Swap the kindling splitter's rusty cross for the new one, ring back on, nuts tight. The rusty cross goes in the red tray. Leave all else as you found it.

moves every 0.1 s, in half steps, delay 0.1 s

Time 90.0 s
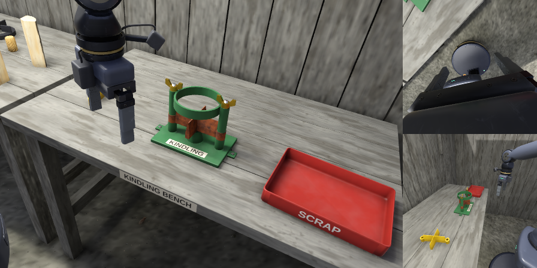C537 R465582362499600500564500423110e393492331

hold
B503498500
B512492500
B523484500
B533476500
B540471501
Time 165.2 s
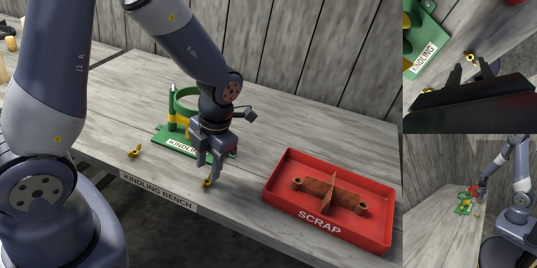C537 R513626380500600500561500421042e471499352

R504540500
R501542498
R500534500
R500522500
hold
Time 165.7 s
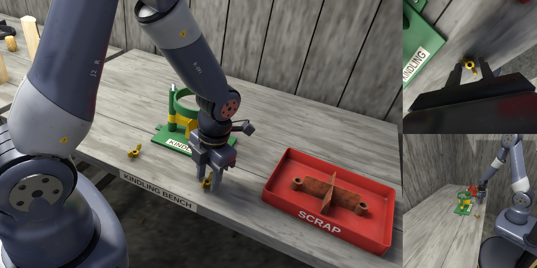C537 R514636380500600500562500421042e479503357

R499502497
hold
R498500499500500500460
R500500500500500500460
R500498500500500500462
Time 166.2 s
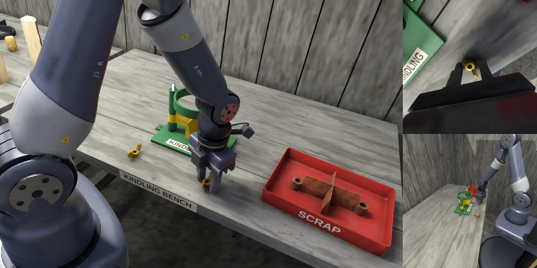C537 R514637380500600500562500421033e480503357

hold
hold
hold
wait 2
R498480499500498500500
R500458500500496500500
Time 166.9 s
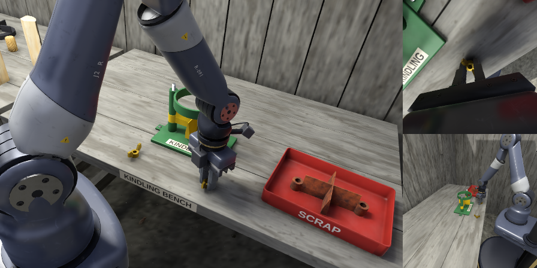C537 R514637380500600500562500421018e479503357

R501432507500492500500
R504414515500486500500
R508406527500478500500
R509408539499476502500
R510414551499476502500
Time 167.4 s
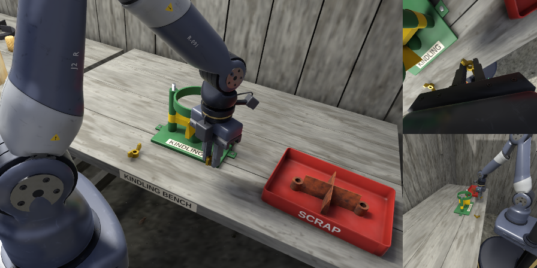C537 R515618384501600500570500429018e467497350

R515416561500474500500
R518424567500474500500
R519432572500474500500
R519446576500478500500
R518460573500482500500
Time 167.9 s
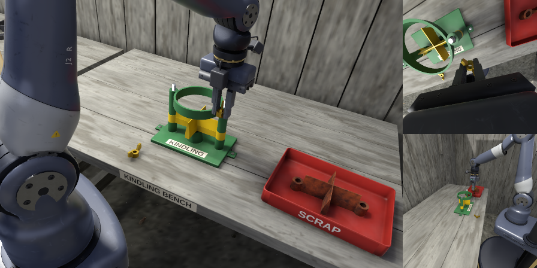C537 R520594403500600500587500450018e464497353

R515482555502488501500
R508502532503494499500
R503506512
hold
R501500498500500500500
